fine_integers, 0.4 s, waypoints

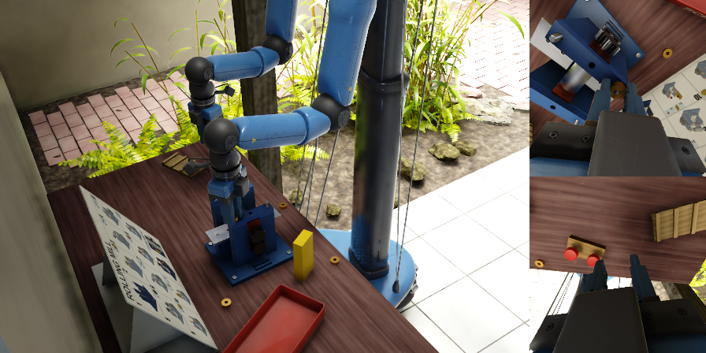R 418 -20 965, 0 0 -100, 50 -87 0, 35. L 445 343 977, 0 -1 -100, 69 72 -1, 22. Base. Camera 604 1270 1778, -21 -78 -60, -95 30 -7
41792,-2029,96456,30331,8123,-42,3457,44509,34299,97731,-11716,-29149,88,2183,0,0,0

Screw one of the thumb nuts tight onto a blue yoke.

41819,-1995,96477,30330,8124,-44,3457,44537,34309,97704,-23166,-21181,81,1610,0,4,3
